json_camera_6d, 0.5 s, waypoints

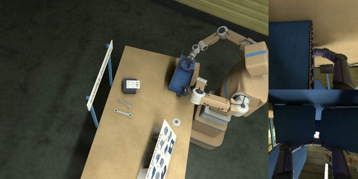R 450 -180 1968, -53 82 -20, 85 50 -17, 0, tips 0 -7 129, 0 3 130. L 383 27 1927, -57 17 80, -37 82 -43, 4, tips 0 8 129, 0 -13 129. Base. Camera 2525, 6 -45 -89
{"right": {"position": [0.450, -0.180, 1.968], "rotation": [0.038, 0.258, 0.965, 0.848, 0.503, -0.168], "gripper": 0.000, "thumb": [0.000, -0.007, 0.129], "index": [0.000, 0.003, 0.130]}, "left": {"position": [0.383, 0.027, 1.927], "rotation": [0.731, 0.549, 0.406, -0.375, 0.819, -0.434], "gripper": 0.004, "thumb": [0.000, 0.008, 0.129], "index": [0.000, -0.013, 0.129]}, "base": [0.000, 0.000, 0.000]}

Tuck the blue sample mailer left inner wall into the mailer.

{"right": {"position": [0.453, -0.175, 1.979], "rotation": [0.040, 0.271, 0.962, 0.850, 0.496, -0.175], "gripper": 0.001, "thumb": [0.000, 0.008, 0.118], "index": [0.000, -0.020, 0.111]}, "left": {"position": [0.382, 0.031, 1.939], "rotation": [0.717, 0.555, 0.421, -0.375, 0.817, -0.438], "gripper": 0.000, "thumb": [0.000, -0.008, 0.118], "index": [0.000, 0.008, 0.114]}, "base": [0.000, 0.000, 0.000]}
